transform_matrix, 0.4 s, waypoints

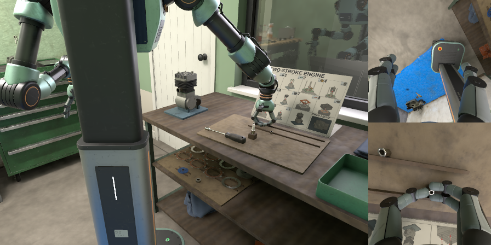R 380 -619 11, 0 0 -100, 51 86 0, 0, tips 0 -10 129, 12 7 130, -12 7 130. L 277 254 132, 0 0 -100, 0 -100 0, 126, tips 0 75 145, 12 -74 147, -12 -74 147. Base. Camera -784 -250 540, 92 3 -40, 2 -100 -2
right matrix: -0.861 0.508 0.003 0.380 0.508 0.861 -0.003 -0.619 -0.004 -0.001 -1.000 0.011; gripper: 0.000; thumb: 0.000 -0.010 0.129; index: 0.012 0.007 0.130; middle: -0.012 0.007 0.130
left matrix: 1.000 -0.001 -0.002 0.277 -0.001 -1.000 -0.003 0.254 -0.002 0.003 -1.000 0.132; gripper: 0.126; thumb: 0.000 0.075 0.145; index: 0.012 -0.074 0.147; middle: -0.012 -0.074 0.147
base: 0.000 0.000 0.000

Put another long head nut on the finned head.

right matrix: -0.861 0.508 0.004 0.381 0.508 0.861 -0.003 -0.620 -0.005 -0.001 -1.000 0.017; thumb: 0.000 -0.008 0.128; index: 0.012 0.005 0.129; middle: -0.012 0.005 0.130
left matrix: 1.000 -0.002 -0.002 0.277 -0.002 -1.000 -0.005 0.254 -0.002 0.005 -1.000 0.132
